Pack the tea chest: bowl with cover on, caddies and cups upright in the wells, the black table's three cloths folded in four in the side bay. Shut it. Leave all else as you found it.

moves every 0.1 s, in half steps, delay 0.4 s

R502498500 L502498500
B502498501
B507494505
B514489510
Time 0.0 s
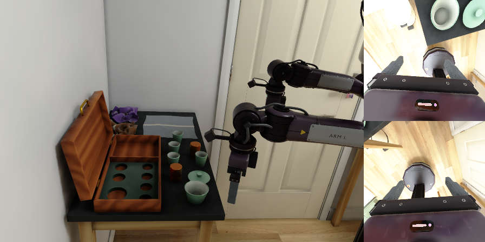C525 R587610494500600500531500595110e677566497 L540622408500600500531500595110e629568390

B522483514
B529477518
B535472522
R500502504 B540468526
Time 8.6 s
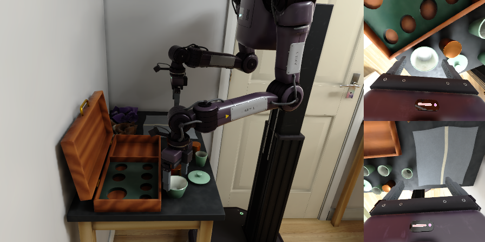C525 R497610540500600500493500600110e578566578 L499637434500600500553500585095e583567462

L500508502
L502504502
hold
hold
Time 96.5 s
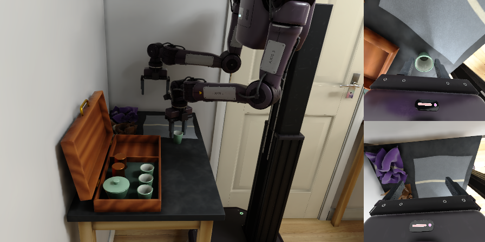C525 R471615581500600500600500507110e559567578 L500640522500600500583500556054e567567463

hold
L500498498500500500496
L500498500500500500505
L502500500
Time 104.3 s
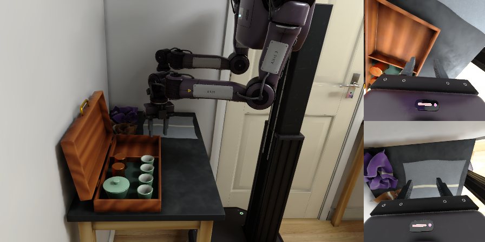C525 R481622585501600500600500507062e569567575 L481626496500600500593500537048e564567463

R518510503 L521502572502514500500
R512506501 L513500543502508500500
L505500514500504500497e482496507
L502498500500502500497e476494502
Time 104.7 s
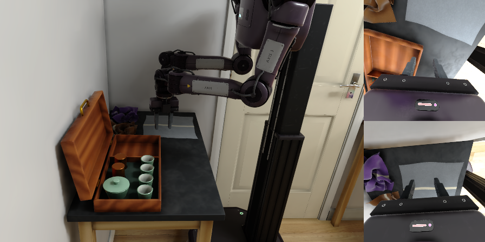C525 R485625586500600500600500507050e573567574 L485627513500600500597500525045e561566466

L500498496502500500500e476494500
Le474492500
Le472492500
Le470490500
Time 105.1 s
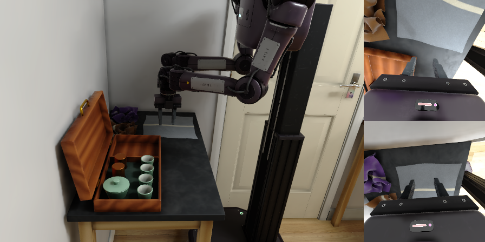C525 R487626587500600500600500507050e575567572 L488628524500600499598500518045e558565469

Le466490500
L502498498e462488497
R502498498500500500494 Le460484493
R504502498 L507500518500504500500
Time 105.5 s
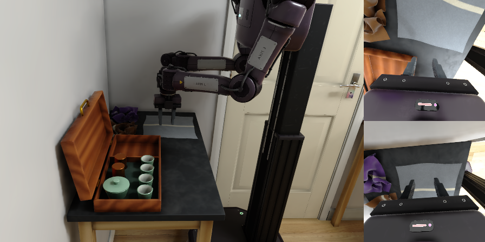C525 R487626586500600500600500507050e575567572 L488628523500600500598500518042e552564469

R510508501500500500490 L517502551500510500497e471484520
R516520503 L521510570500514500500e464480528
R518532505 L518524565500514500500e456474525
R516544503 L513542543e463476516
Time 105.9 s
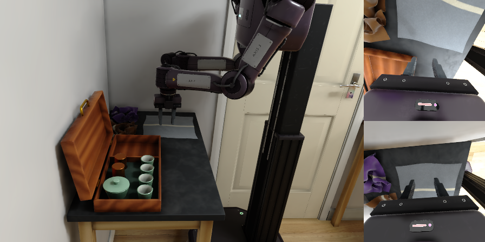C525 R487626586500600500600500507050e575567572 L488628524500600500598500518042e545561468

R508554499 L505554514
R502550496 L502550500502502500500
R502534496 L502536496
R502518498 L502518498
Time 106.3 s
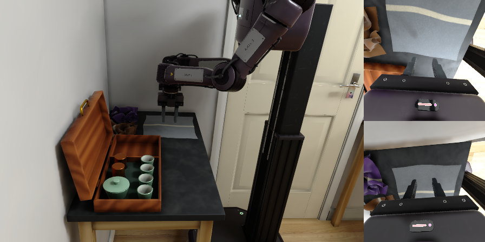C525 R489631587500600500600500507040e576567570 L491631537500600499600500509040e538557472

hold
hold
hold
hold
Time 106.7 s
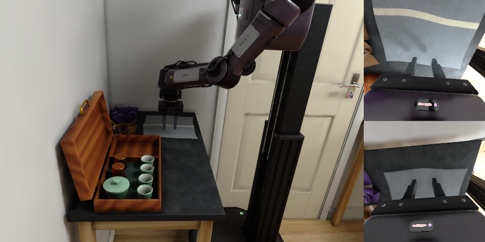C525 R490641587500600500600500507040e574567565 L491641539500600500600500507039e535555474

R502498498
hold
hold
hold
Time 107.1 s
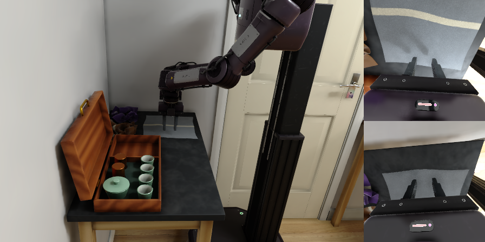C525 R490642587500600500600500507040e574567565 L491642539500600500600500507039e535555473

hold
Le486490501
Le474482502
Le470478502
Le472480504
R502500498 L502500498
R502504498 L504504496
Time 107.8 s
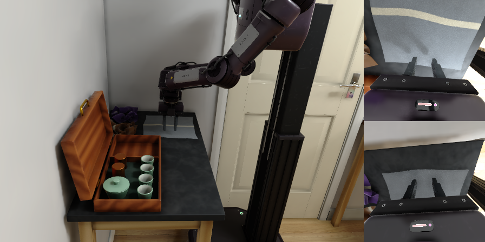C525 R490642587500600500600500507040e574567565 L492642539500600500600500507039e534554473

R502508498 L504508496
R502510498 L504512498
R502514498 L504514498
R502516500 L504516498
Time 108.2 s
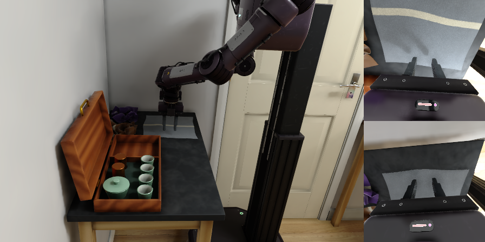C525 R490643587500600500600500507040e574567565 L491642539500600500600500507039e529551474

R504514500 L502516498
R504512498 L502514498
R502508498 L504508498
R502504498 L504504498
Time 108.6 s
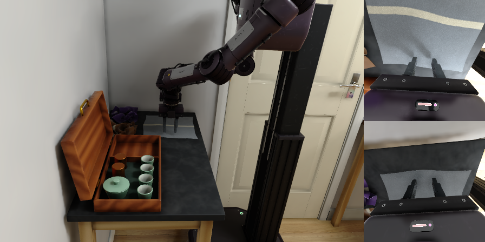C525 R490645587500600500600500507040e573567564 L492645539500600500600500507039e529551474

R502502498
hold
hold
hold
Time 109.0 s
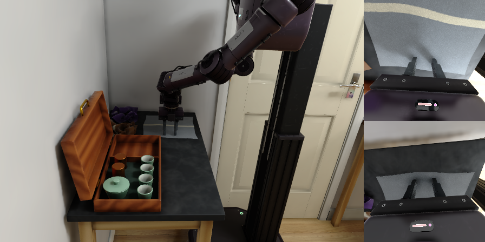C525 R490648587500600500600500507040e573567563 L492648538500600500600500507039e529551476

L502504498
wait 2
L502502498
hold
R502504498500498500496 L502502498500500500497
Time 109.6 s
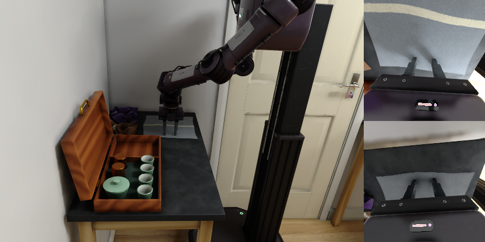C525 R490648587500600500600500507040e572567563 L492648539500600500600500507039e529551476

R502502498
hold
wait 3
R502502498500500500495 L502502498500500500496
hold
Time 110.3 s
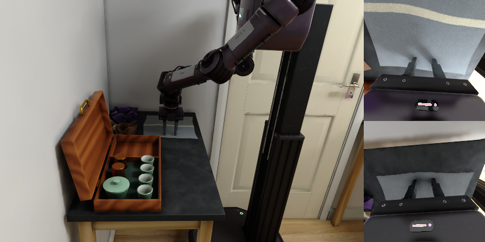C525 R490648587500600500600500508036e572567563 L492648539500600500600500507037e529551476

hold
L502504496
hold
R502504498 L502502496502500500497
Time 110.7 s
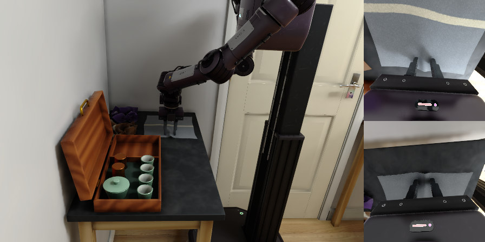C525 R490648587500600500600500508032e572567563 L492648539500600500600500507033e529551476

L502502496500500500509
R502502498
R502502498500500500496 L502504498500500500497
hold
hold
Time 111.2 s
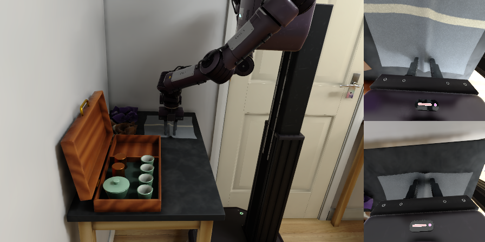C525 R490648587500600500600500508032e572567563 L492648539500600500600500507030e529551476

hold
hold
hold
R502504498500500500496 L504502496500500500497
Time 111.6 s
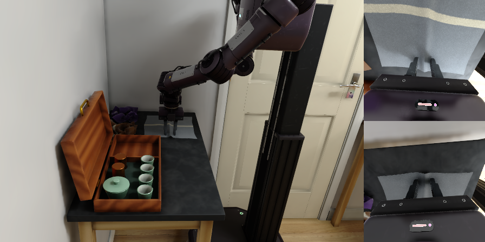C525 R490648587500600500600500508032e572567563 L492648539500600500600500507031e529551476

hold
R502502498 L502504496
hold
R502502498500500500496 L502504496500498500496
hold
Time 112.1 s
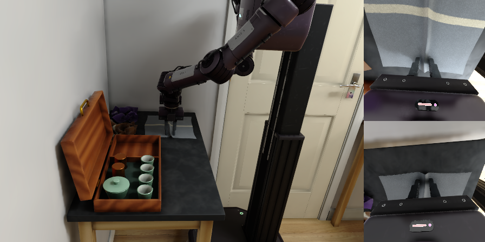C525 R490648587500600500600500508024e572567563 L492648539500600500600500507024e529551476

L502504496500500500500
hold
R502504500500500500496 L502504496500500500495
hold
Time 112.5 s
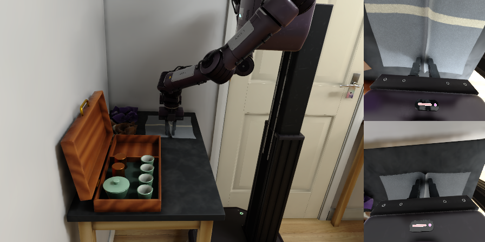C525 R490648587500600500600500508020e572567564 L492648539500600500600500507020e529551476

R502502498
hold
hold
hold
L502502496
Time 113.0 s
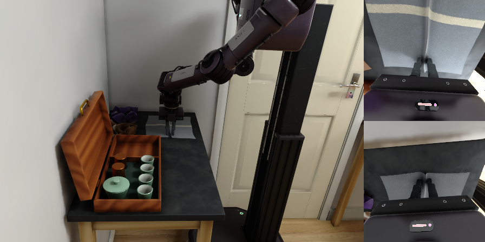C525 R490648587500600501600500508016e572567564 L492648539500600500600500507016e529551476

hold
L502504498
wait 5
L502502496
hold
hold
L502504496
hold
hold
hold
hold
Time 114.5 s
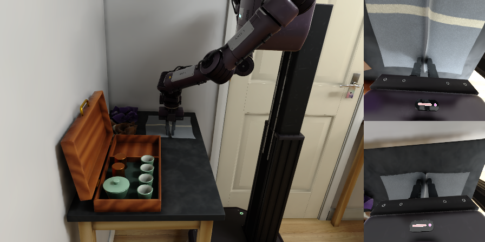C525 R490648587500600501600500508016e572567564 L492648539500600500600500507016e529551476

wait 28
R502504500500500500495 L502504496500500500496
hold
R502502498
hold
hold
hold
R504502500500500500494 L502504496500500500494
R504502500500500500494 L502504496500500500494
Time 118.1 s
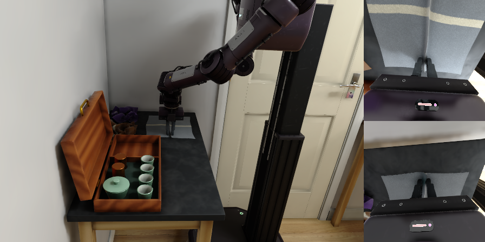C525 R490648587500600501600500507012e572567564 L492648539500600500600500507012e529551476

hold
R502504498
hold
R502502500
hold
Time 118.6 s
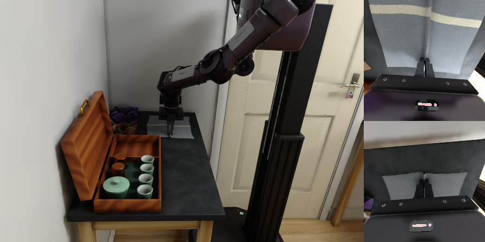C525 R490648587500600501600500507003e572567564 L492648539500600500600500507003e529551476

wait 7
R502504498
hold
hold
R502502500
hold
hold
hold
hold
hold
R502504498
hold
hold
R502502500
hold
hold
hold
